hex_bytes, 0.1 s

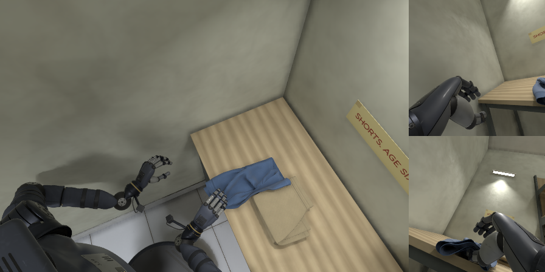R -44 1072 287, 55 33 77, 35 -93 14, 41, tips 15 18 124, 21 73 125, 4 74 126, -12 73 122, -28 67 109. L -248 1066 405, 71 57 42, -20 73 -65, 36, tips 15 -21 124, 21 -72 126, 4 -72 125, -13 -73 122, -28 -75 109. Base. Camera 1916, -8 89 46, 100 9 0

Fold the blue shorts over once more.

8047EE803800800800A8780080D8008007EC8008007E38008007EC8008007E6800800800800800800800A0D800800800800800800800800800800800800800800800800800800
